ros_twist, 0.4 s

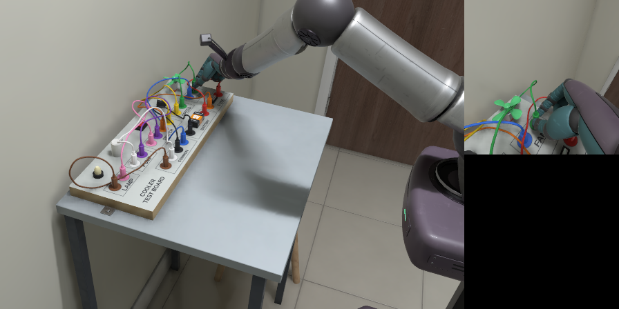R 711 -297 875, 59 6 -81, 25 -96 12, 0, tips 16 38 125, 16 57 126, 7 45 63, -10 43 56, -22 41 50. Base. Camera 288 787 1534, 22 -76 -61, -94 -32 7

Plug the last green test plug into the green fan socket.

twist: {linear: {x: 0.000, y: 0.000, z: 0.006}, angular: {x: 0.00, y: 0.02, z: 0.00}}
gripper: {position: 0.001}
thumb: {thumb_x: -0.003, thumb_y: -0.046, thumb_z: 0.013}
index: {index_x: -0.007, index_y: 0.044, index_z: 0.015}
middle: {middle_x: -0.002, middle_y: -0.003, middle_z: 0.017}
ring: {ring_x: 0.000, ring_y: -0.006, ring_z: 0.016}
little: {little_x: 0.003, little_y: -0.006, little_z: 0.012}
cmd_vel: {linear: {x: 0.000, y: 0.000}, angular: {z: 0.000}}
